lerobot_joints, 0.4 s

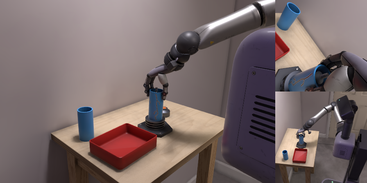R joints 138 54 36 123 72 42 -120, 485 -140 130, 0 0 -100, 97 25 0, 44, tips 12 10 104, 17 66 105, 3 67 105, -11 63 102. Torso joints 786. Base. Camera -56 356 380, 75 -58 -31, -61 -79 1
{"j1.pos": 137.7, "j2.pos": 53.5, "j3.pos": 36.2, "j4.pos": 122.8, "j5.pos": 72.2, "j6.pos": 41.6, "j7.pos": -120.1, "grip.pos": 55, "thumb_x.pos": 12.5, "thumb_y.pos": 9.9, "thumb_z.pos": 104.4, "index_x.pos": 17.4, "index_y.pos": 66.4, "index_z.pos": 105.0, "middle_x.pos": 3.2, "middle_y.pos": 66.7, "middle_z.pos": 105.3, "ring_x.pos": -10.8, "ring_y.pos": 63.3, "ring_z.pos": 102.4, "t1.pos": 785.5, "forward.pos": 0.0, "left.pos": 0.0, "turn_left.pos": 0.0}

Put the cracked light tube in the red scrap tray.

{"j1.pos": 144.8, "j2.pos": 53.9, "j3.pos": 38.4, "j4.pos": 121.4, "j5.pos": 84.6, "j6.pos": 46.0, "j7.pos": -128.8, "grip.pos": 34, "thumb_x.pos": 13.7, "thumb_y.pos": 25.9, "thumb_z.pos": 102.5, "index_x.pos": 17.5, "index_y.pos": 57.5, "index_z.pos": 104.0, "middle_x.pos": 3.1, "middle_y.pos": 59.8, "middle_z.pos": 104.3, "ring_x.pos": -10.8, "ring_y.pos": 59.6, "ring_z.pos": 102.4, "t1.pos": 785.6, "forward.pos": -0.2, "left.pos": -0.1, "turn_left.pos": 0.0}
